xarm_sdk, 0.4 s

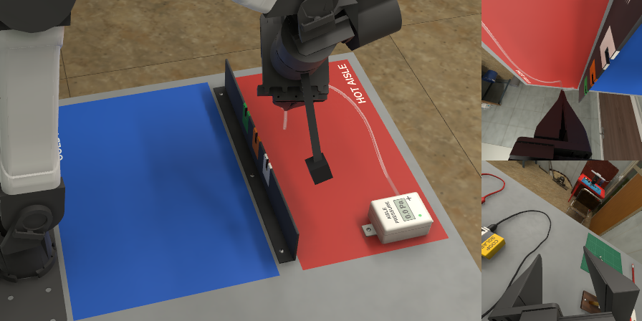R 289 -304 119, 85 10 -52, 42 -72 55, 75. L 395 399 67, 13 61 -78, -98 21 0, 0. Camera 132 -250 725, 21 64 -74, 96 -27 3
right.set_servo_cartesian([289.1, -303.8, 118.5, 133.6, -41.1, 64.8])
right.set_gripper_position(850)
left.set_servo_cartesian([394.8, 399.4, 67.1, 179.9, 38.9, -102.1])
left.set_gripper_position(0)

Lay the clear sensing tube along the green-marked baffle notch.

right.set_servo_cartesian([289.1, -303.9, 118.6, 133.6, -41.1, 64.8])
left.set_servo_cartesian([382.5, 400.6, 71.5, 180.6, 40.8, -117.2])
